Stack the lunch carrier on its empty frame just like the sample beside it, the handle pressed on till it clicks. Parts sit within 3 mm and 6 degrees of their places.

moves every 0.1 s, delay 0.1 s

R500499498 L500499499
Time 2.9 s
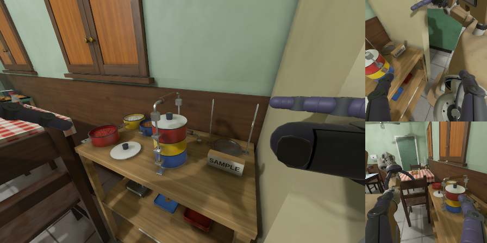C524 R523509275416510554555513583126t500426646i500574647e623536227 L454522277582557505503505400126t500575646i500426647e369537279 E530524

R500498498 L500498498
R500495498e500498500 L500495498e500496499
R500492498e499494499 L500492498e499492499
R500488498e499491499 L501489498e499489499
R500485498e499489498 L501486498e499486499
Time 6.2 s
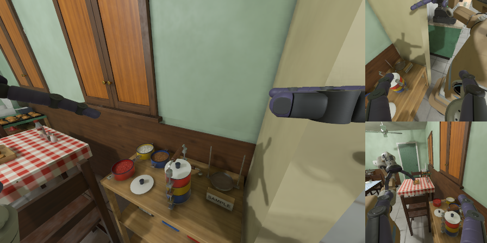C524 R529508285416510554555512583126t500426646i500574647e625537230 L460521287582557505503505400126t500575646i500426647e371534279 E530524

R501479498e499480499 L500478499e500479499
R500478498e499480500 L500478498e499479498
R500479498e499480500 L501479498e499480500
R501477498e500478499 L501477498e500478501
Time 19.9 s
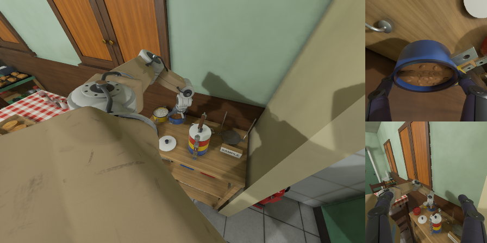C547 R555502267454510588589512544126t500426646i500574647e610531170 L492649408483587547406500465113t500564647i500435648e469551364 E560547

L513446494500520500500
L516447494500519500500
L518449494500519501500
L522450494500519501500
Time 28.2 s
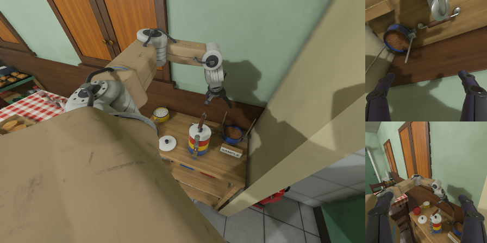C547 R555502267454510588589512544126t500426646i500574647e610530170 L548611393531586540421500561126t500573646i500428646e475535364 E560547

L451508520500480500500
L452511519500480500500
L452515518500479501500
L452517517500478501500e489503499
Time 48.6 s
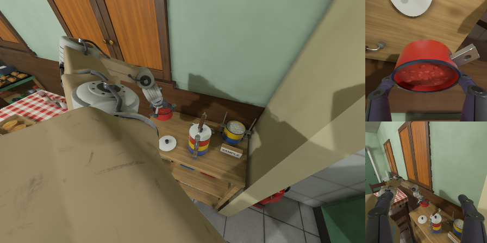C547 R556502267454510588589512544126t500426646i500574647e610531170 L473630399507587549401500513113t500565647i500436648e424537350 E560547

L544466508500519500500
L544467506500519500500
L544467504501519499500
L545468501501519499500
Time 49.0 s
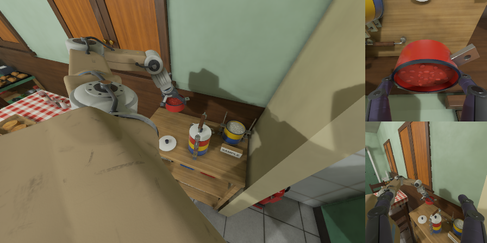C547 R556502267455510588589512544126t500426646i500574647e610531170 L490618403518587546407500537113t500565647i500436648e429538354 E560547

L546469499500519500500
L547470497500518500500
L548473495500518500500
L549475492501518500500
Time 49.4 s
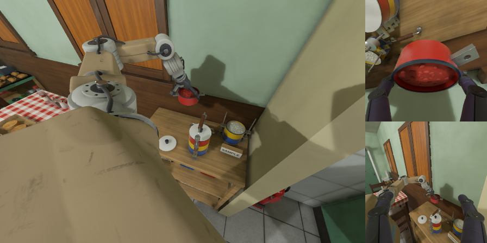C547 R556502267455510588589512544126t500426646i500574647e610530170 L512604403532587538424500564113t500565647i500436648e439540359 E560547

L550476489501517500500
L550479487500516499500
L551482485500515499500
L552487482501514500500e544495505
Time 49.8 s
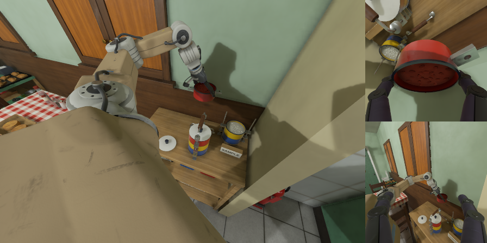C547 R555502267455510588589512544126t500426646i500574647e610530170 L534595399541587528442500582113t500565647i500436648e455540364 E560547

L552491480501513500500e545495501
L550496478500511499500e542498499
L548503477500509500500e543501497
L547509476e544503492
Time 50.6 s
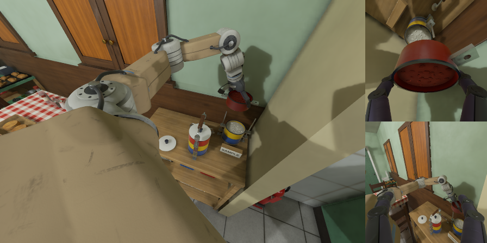C547 R555502267455510588589512544126t500426646i500574647e609530170 L575600382546587520460500592113t500565647i500436648e490541361 E560547

L510517492
L503512496
L500503498501499500500
hold
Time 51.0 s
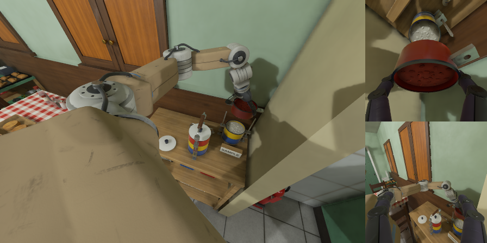C547 R555502267454510588589512544126t500426646i500574647e609530170 L582609379545587522455501589113t500565647i500436648e497545358 E560547

hold
L499497498
L499502498500500499500
L499512497499500499500
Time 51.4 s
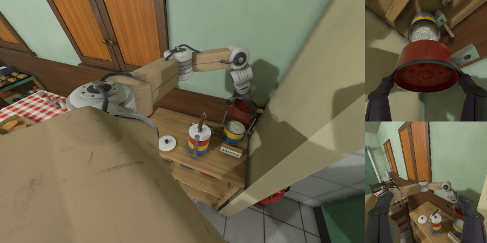C547 R555502267454510588589512544126t500426646i500574647e609530170 L582609379544587523455500589113t500565647i500436648e497546358 E560547

L498519497499500499500
L499522498
L499519499
L499512498
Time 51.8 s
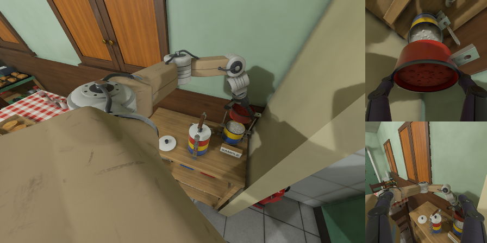C547 R555502267454510588589512544126t500426646i500574647e609530170 L582618378545586522455501589113t500565647i500436648e496550358 E560547

L498508497
L498505498
L498504498
hold
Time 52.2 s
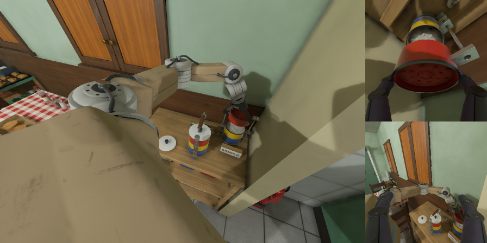C547 R555502267454510588589512544126t500426646i500574647e609530170 L582623378545586522455501589113t500565647i500436648e496553357 E560547

hold
hold
L499506499
L499516500501500500500
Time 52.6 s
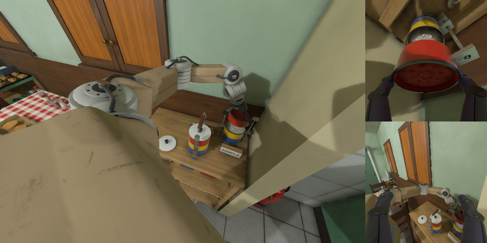C547 R555502267454510588589512544126t500426646i500574647e609530170 L582624378546586522455501589113t500565647i500436648e496553357 E560547

L499524499
L499525498
L499521498
L499513499
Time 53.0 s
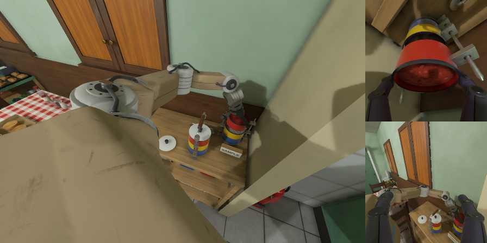C547 R555502267455510588589512544126t500426646i500574647e609530170 L582634378545586522455501589113t500565647i500436648e497558355 E560547

L499508498
L499504498
L499502498
hold
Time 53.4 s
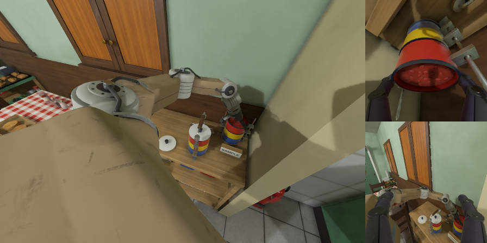C547 R555502267454510588589512544126t500426646i500574647e609530170 L582640379545586522455501589113t500565647i500436648e498561354 E560547

hold
L498499498t500483502i500523502
Lt500495501i500508501
Lt500501500i500499500
Lt500503500i500497501
Lt500504500i500496501
L499498499i500498501
Li500501500
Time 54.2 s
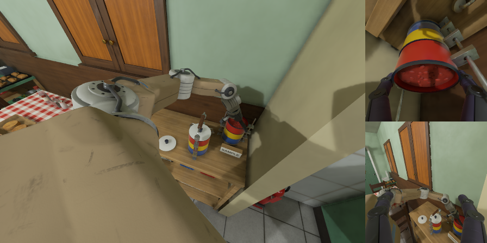C547 R555502267454510588589512544126t500426646i500574647e609530170 L582640379545586523455501589121t500569647i500431648e498562354 E560547

Lt500502500i500501500
L499496499
L499487499i500499500
L499476499i500498499
L499465498
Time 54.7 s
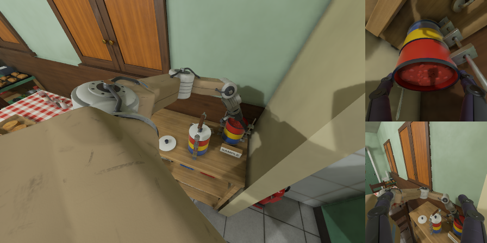C547 R555502267454510588589512544126t500426646i500574647e609530170 L582638379545586523454501589125t500572647i500431648e498561355 E560547

L499459499t500501500i500498499e499477506
L499460499
L499466499t500500499i500498499
L499479498
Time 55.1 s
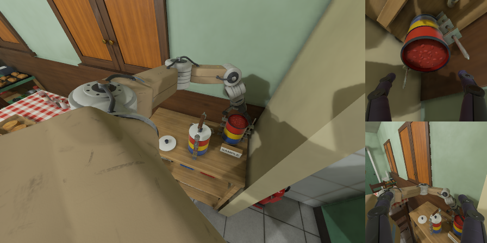C547 R555502267454510588589512544126t500426646i500574647e609530170 L582623379546586523455501589126t500573647i500429647e496552358 E560547

hold
hold
hold
L488499501500500499500t500495500i500506500
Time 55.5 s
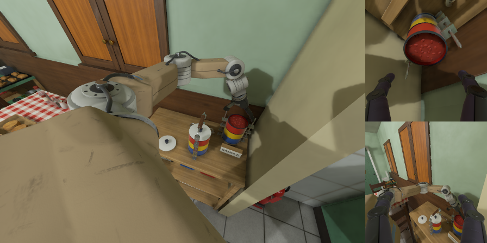C547 R555502267454510588589512544126t500426646i500574647e609530170 L582618379546586523455501589126t500572646i500428647e496550358 E560547

L475497504501501498500t500487500i500512500
L465491512502501496500t500488500i500512500
L460485520502500496500t500491500i500511500
L457481526502500496500t500495500i500512500
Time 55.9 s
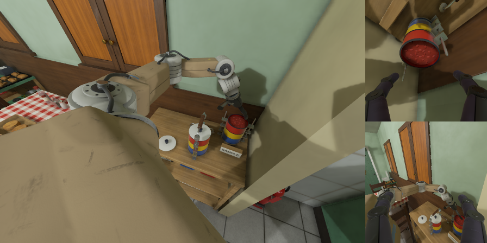C547 R555502267454510588589512544126t500426646i500574647e609530170 L573617381548584524455501589106t500561646i500439647e485550362 E560547

L457481528502500495500t500496500i500512500
L455484529502500495500t500495500i500512500
L452487527502500495500t500493500i500512500
L449492523502500496500t500492500i500512500
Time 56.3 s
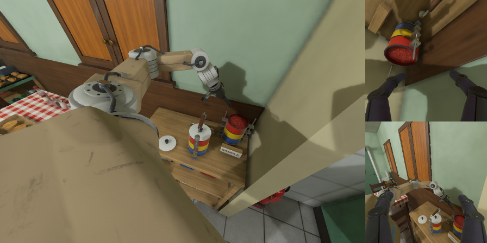C547 R555502267454510588589512544126t500426646i500574647e610530170 L556610394554580527455501589086t500555646i500453647e464547364 E560547

L448497518502500496500t500492500i500512500
L446503513502501496500t500492500i500512500
L445508507502503496500t500492500i500505500
L444512502502503496500t500491500i500505500
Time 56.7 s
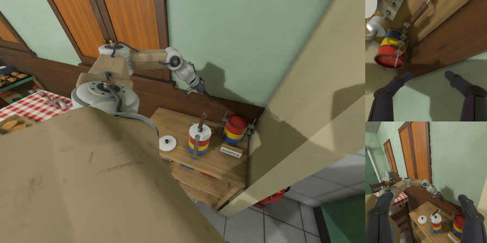C547 R555502267454510588589512544126t500426646i500574647e610530170 L537608402558576529455501589064t500546646i500465647e443543360 E560547

L445516496502504496500t500488500i500504500
L448519491502504496500t500492500i500501500
L449522487501505497500t500496499i500510498
L451524483501505497500t500496500i500501500e482493487
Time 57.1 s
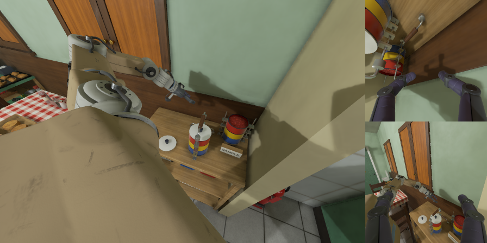C547 R556502267454510588589512544126t500426646i500574647e610530170 L511616402564572528460500592044t500532646i500472647e428536353 E560547

L453525480501505497500t500493499i500509498
L456525477501505497500t500497500i500497500
L457527474501506498500
L460527472501506498500i500495501
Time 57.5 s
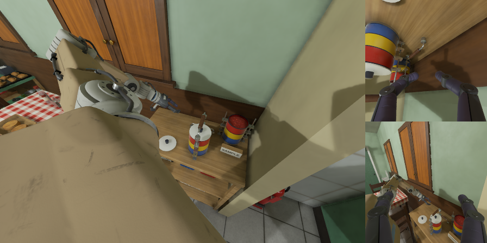C547 R556502267454510588589512544126t500426646i500574647e610531170 L491627394568569524467500594032t500526645i500478646e422534348 E560547

L462528470501505498500
L464528468501505498500e515520512
L465528466501505499500e524530517
L469527466500505499500e526541513
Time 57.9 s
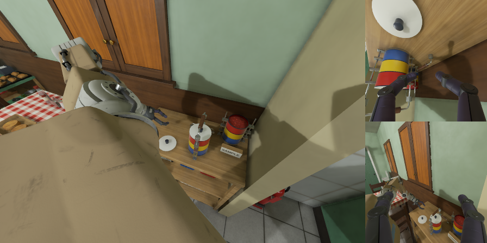C547 R556502267454510588589512544126t500426646i500574647e610531170 L474640382571568519475500597038t500527646i500473646e425539351 E560547

L474526465500504498500e520548505
L480523467500503498500e508544496
L486519474
L495515484500500500500
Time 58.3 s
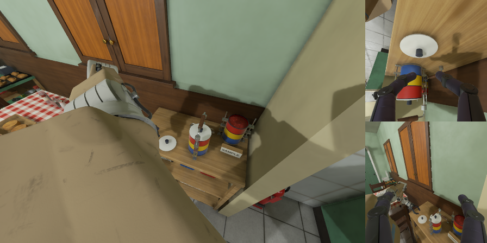C547 R556502267454511588589512544126t500426646i500574647e610531170 L463651368573567514481500598038t500527646i500473646e432556353 E560547

L503511493
L504506498
hold
hold
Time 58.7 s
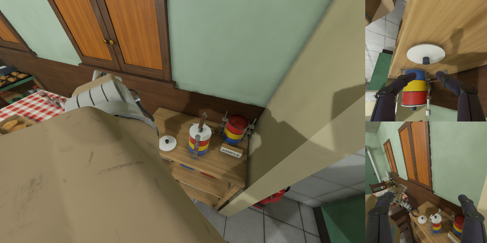C547 R556502267454510588589512544126t500426646i500574647e610531170 L462657364573567513482500598038t500527646i500473646e433562352 E560547

hold
L505504500e500502499
L511511501501501500500e500506497
L516517501e501510496
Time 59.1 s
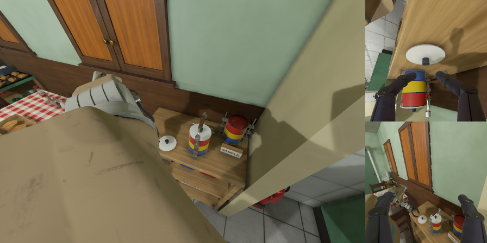C547 R556502267454510588589512544126t500426646i500574647e610531170 L464658365573567514482500598038t500527646i500473646e433563352 E560547

L517519502
L517518502
L516515502
L514512501
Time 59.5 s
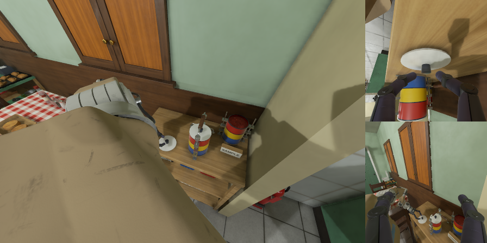C547 R556502267454510588589512544126t500426646i500574647e610531170 L471667366574566513483500598038t500527646i500473646e434569350 E560547

L511509501
hold
L501500499
hold
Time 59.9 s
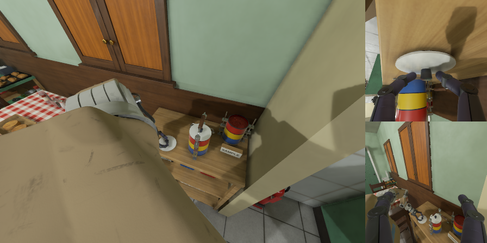C547 R556502267454510588589512544126t500426646i500574647e610531170 L475670366573567513482500598038t500527646i500473646e436572349 E560547

hold
Lt500496500i500505500
hold
Lt500496500i500505500
Lt500496500i500505500
Lt500496500i500505500
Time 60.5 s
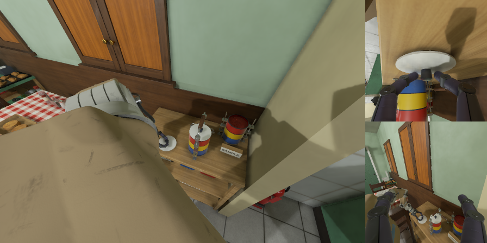C547 R556502267454510588589512544126t500426646i500574647e610531170 L475670366573567513482500598029t500523646i500477646e436572349 E560547

Lt500496500i500505500
Lt500496500i500505500
Lt500501500i500501500
Lt500494498i500511496
Lt500486495i500521491
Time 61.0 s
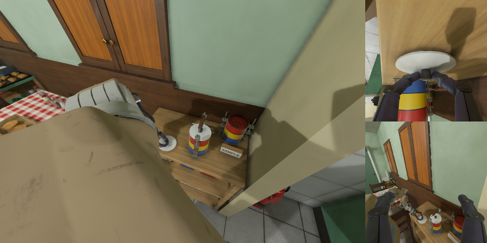C547 R556502267454510588589512544126t500426646i500574647e610531170 L475670366573567513482500598021t500519646i500482647e436572349 E560547

L500497499t500481492i500527487
L500488500
L501476501t500481492i500527487
L505463505
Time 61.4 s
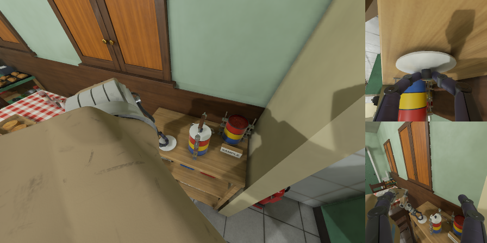C547 R556502267454510588589512544126t500426646i500574647e610531170 L475670366573567513482500598017t500518645i500484646e436570350 E560547

L510455509500499500500
L515451514499498500500
L520450518
L523451521500499499500
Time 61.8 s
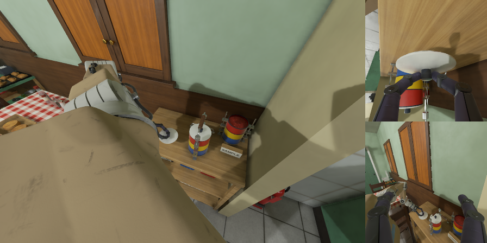C547 R556502267455510588589512544126t500426646i500574647e610531170 L479652371572567515480499598017t500517645i500484646e432550355 E560547

L524452523500498499500
L525455525500497500500
L527456526500496500500
L528457525500494500500
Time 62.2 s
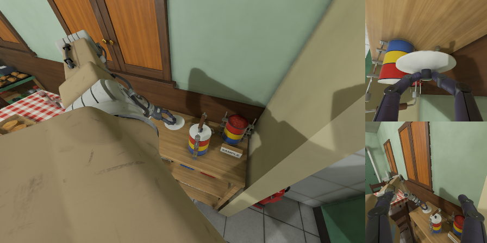C547 R556502267454510588589512544126t500426646i500574647e610531170 L489632381572567518477500597017t500517645i500484646e427532352 E560547

L531457525500492500500
L533460524500492500500
L535462523500491500500
L540465521500490500500
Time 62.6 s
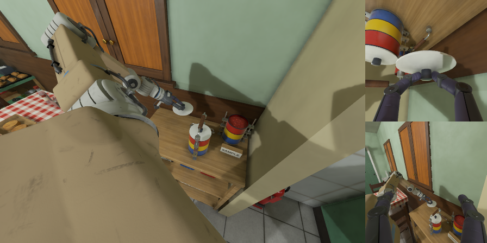C547 R556502267455510588589512544126t500426646i500574647e610531170 L502615392570567525467500594017t500517645i500484646e425525350 E560547

L544469516500490500500
L549475509500491500500
L552481502500492500500
L555489495500493500500
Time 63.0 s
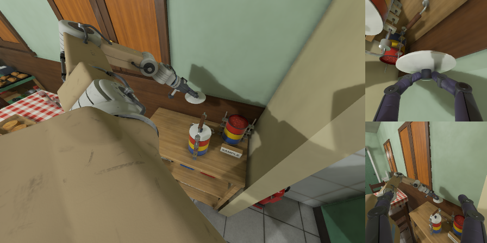C547 R556502267455510588589512544126t500426646i500574647e610531170 L521603400566567534454500589017t500517645i500484646e430531354 E560547

L555495489501495500500
L553501483501497500500
L552505479e550535510
L552509476500501500500e549528507
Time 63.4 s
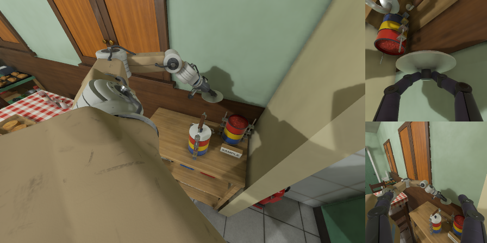C547 R555502267455511588589512544126t500426646i500574647e610530170 L544601397563567539447500585017t500517645i500484646e445548361 E560547

L551511474501503500500e549526502
L549513473501503500500e547525498
L546513473500503500500
L540513475500503500500
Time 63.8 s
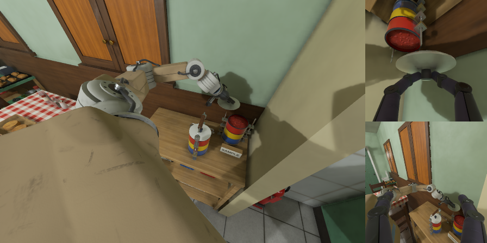C547 R555502267455510588589512544126t500426646i500574647e610530170 L566606387564567538449500586017t500517645i500484646e465560362 E560547

L532511480
L521511486500502499500
L512509491
L504505495
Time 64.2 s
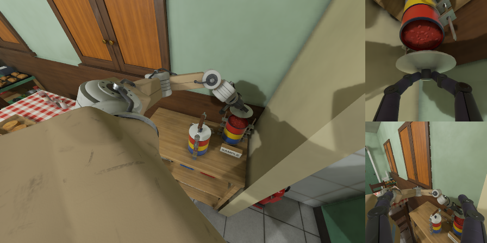C547 R555502267455510588589512544126t500426646i500574647e609530170 L580612379565567535452500588017t500517645i500484646e478566359 E560547

hold
hold
hold
L498506499501500500500
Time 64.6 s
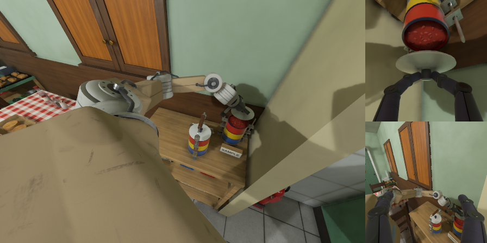C547 R555502267454510588589512544126t500426646i500574647e609530170 L582614378566567535453500588017t500517645i500484646e479567359 E560547

L498515500
L498523499
L498527499
L499523499
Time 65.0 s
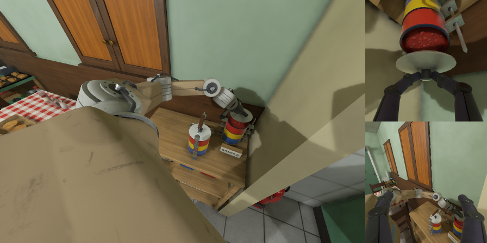C547 R555502267454510588589512544126t500426646i500574647e609530170 L582620378566567535453500588017t500517645i500484646e478569358 E560547

L499517498
L499512498
L499508499
L499506499
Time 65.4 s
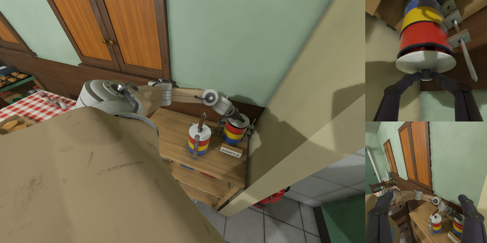C547 R555502267454510588589512544126t500426646i500574647e609530170 L581629378566567535453500588017t500517645i500484646e478573356 E560547

L499505498
L499502498
hold
L499499499
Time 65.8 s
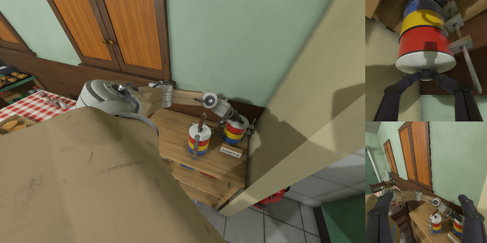C547 R555502267454510588589512544126t500426646i500574647e609530170 L581632378566567535453500588017t500517645i500484646e478574355 E560547

hold
Lt500486494i500521491
Lt500495499i500507498
Lt500501500i500499500
Lt500503500i500497500
Lt500505500i500496500
Lt500509500i500490500
Lt500507500i500492500
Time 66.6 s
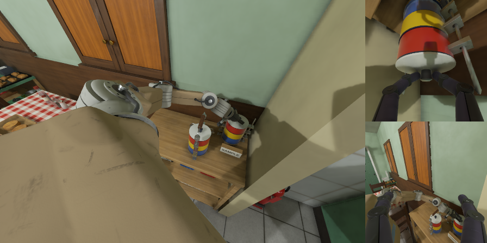C547 R555502267454510588589512544126t500426646i500574647e609530170 L581632378566567535453500588024t500521646i500481646e478574355 E560547

L499497498i500494500
Li500498500
hold
L499496498
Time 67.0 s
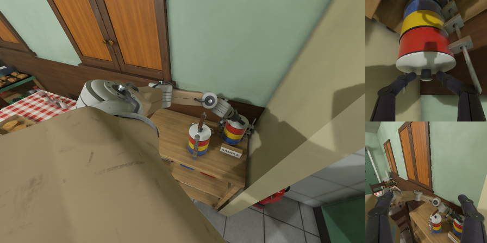C547 R555502267454510588589512544126t500426646i500574647e609530170 L581632378566567535453500588039t500528646i500473647e478574355 E560547

L495488496
L490479494
L485470492
L482463492
